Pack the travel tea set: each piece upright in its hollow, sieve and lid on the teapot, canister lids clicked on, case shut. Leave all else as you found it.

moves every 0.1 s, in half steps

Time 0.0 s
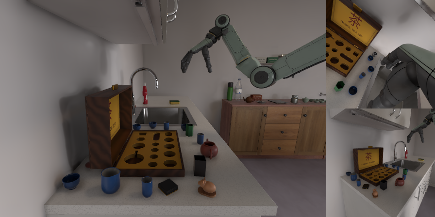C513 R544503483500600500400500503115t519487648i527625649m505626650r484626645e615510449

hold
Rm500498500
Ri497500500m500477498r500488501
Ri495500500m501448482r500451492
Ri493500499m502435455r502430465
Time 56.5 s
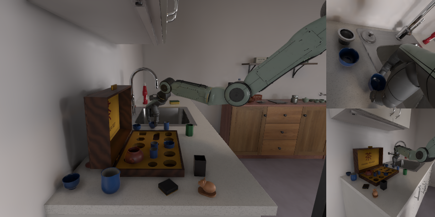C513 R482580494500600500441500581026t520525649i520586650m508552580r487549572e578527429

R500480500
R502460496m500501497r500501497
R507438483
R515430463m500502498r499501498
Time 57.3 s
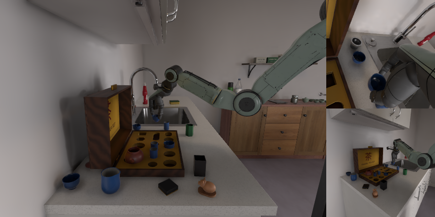C513 R490563475499600501441499581027t520525649i520586650m508554575r486551568e585536418

R539496398
R539498398
R539496396
R539498398
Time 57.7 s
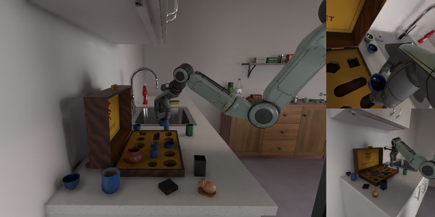C513 R498562453499600500441499581027t520525649i520586650m508554575r486551568e594544407

R536514409
R530530423
R516538454
R505538484
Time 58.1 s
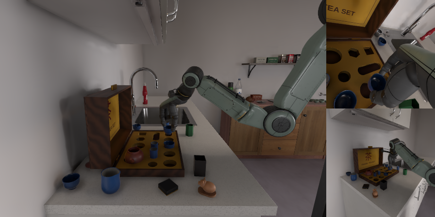C513 R505567437499600500442499581027t520525649i520586650m508554575r486551568e602548400

R502524498
R502510500498500498500
R500500502
hold
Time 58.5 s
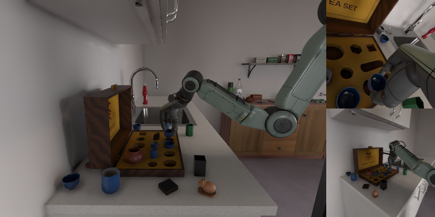C513 R505570437500600499442501581027t520525649i520586650m508554575r486551568e603548400

hold
hold
R500510500498500500500
R500520500496500500500
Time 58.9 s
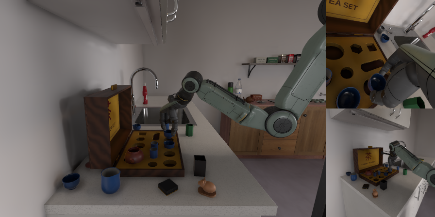C513 R505572437500600498442502581027t520525649i520586650m508554575r486551568e603548400

R500522500
R500520502
R500520502
R500520500
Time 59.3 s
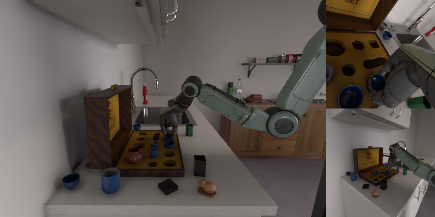C513 R505577437500600497441502581027t520525649i520586650m508554575r486551568e604549400

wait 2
R500500500
hold
Rt501510499i501491499r500501500
Rt500503500i500497500
Rt500499500i500501500r500499500
Rr500499500
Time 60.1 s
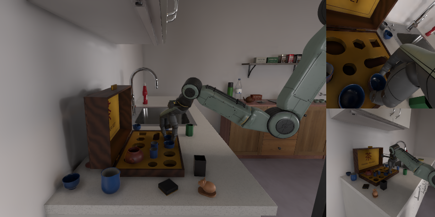C513 R505578437500600497441502581029t520523649i520588650m508554575r486551568e605549399

Rt500499500
Rt500499500i500501500
Rt500497500i500503500
Rt500494500i500507500m500499504r500499503
Rt500495500i500506500m500498508r501499506
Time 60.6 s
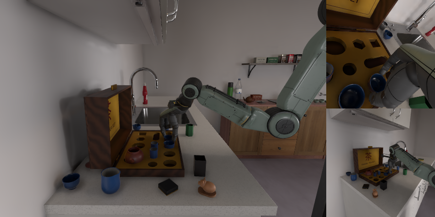C513 R505578437500600497441502581035t520519649i520593650m508554577r486550569e605549399

Rt500497500m500498509r500500508
Rm500499509r500499507
Rm500500506r500499506
R500498500m500500504
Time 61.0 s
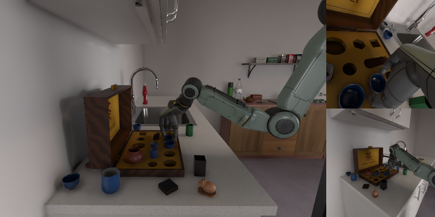C513 R505577437500600497441502581037t520517649i520595650m508552588r486548578e605549399

R500492500
R500484502t500502500i500498500m500500501r500500501
R501472506t500505500i500495500
R499466516t500504500i500496500
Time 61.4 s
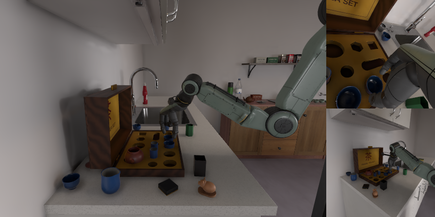C513 R505573438500600498442502581033t520520649i520592650m508552589r486548579e604549400

R498470548t500501500i500499500
R497478583t500502500i500499500
R497484601502500500500t500504499i500495499
R495484607t500501500i500499500
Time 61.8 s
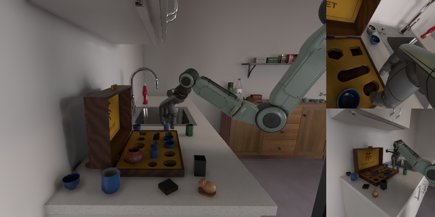C513 R504568456500600498441502581028t520523648i520588650m508552589r486548579e599546406

R495482607t500502500i500498500
R497482605502500502500t500499500i500502500
R497484601504500502500
R498488591
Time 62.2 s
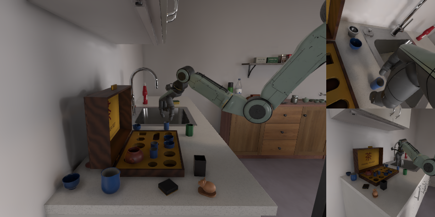C513 R503565479500600499441501581029t520523648i520590650m508552589r486548579e594541417

R497504560
R499520530
R501518508
hold
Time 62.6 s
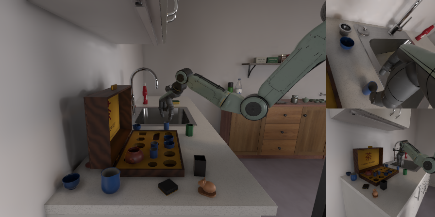C513 R503567485500600499441500581030t520522648i520590650m508552589r486548579e593540421

R500500498
hold
R500502500
R500512500
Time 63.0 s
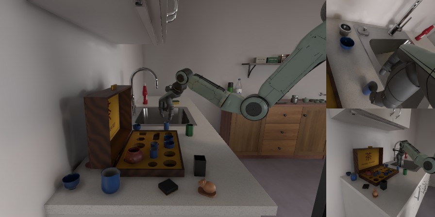C513 R503568485500600500441500581030t520522648i520590650m508552589r486548579e593540421

R502526500
R502536500
R500538500
R500530500
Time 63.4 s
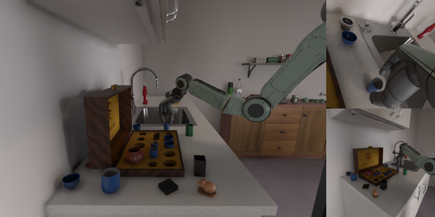C513 R503575485500600500441500581030t520522648i520590650m508552589r486548579e595541420

R500522500
R500512500
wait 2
Rt500501500
Rt500505500i500496500
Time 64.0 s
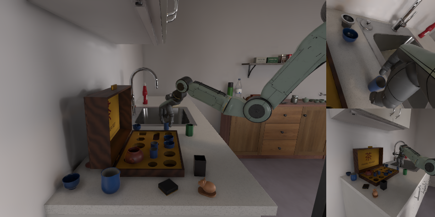C513 R503578485500600500441500581030t520522648i520590650m508552589r486548579e595541420

Rt500508500i500493500
Rt500511500i501490500
Rt500510500i501490500
Rt500509500i501490500
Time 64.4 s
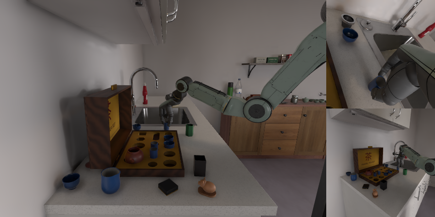C513 R503578485500600500441500581014t520533648i521581650m508552589r486548579e595541420

hold
Rt500501499i500498499r500500499
Rt501506498i501494498m500500497r500500497
Rt501510497i501491497m500500496r500500496
hold
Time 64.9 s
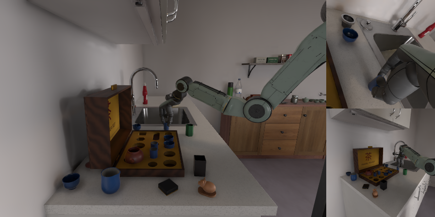C513 R503578485500600500441500581012t520535648i521578650m508552587r486548577e595541420

Rt501512497i502489497m500500496r500500497
Ri502489497m500500496r500500497
Rm500500496r500500497
Rm500500496r500501497
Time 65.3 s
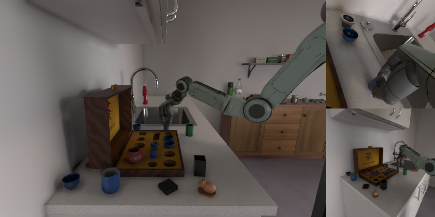C513 R503578485500600500441500581011t520535648i521578650m508552582r486548573e595541420

R500496500m500500496r500501497
R500480500
R500460496m500501497r500501497
R496438482
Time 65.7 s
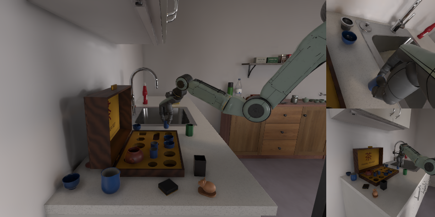C513 R503573485499600500441500581011t520535648i521578650m508553578r486550570e595541420

R491428461
R484448431m500501499r500502499
R478476404
R475490392500500498500
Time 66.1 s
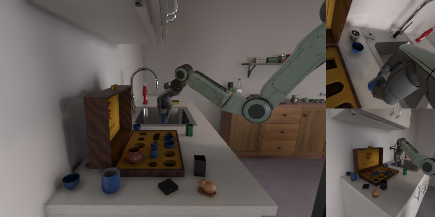C513 R500562471499600500442500581012t520535648i521578650m508554576r486552568e592541415

R475492392
R477494394
R477494394
R477494394
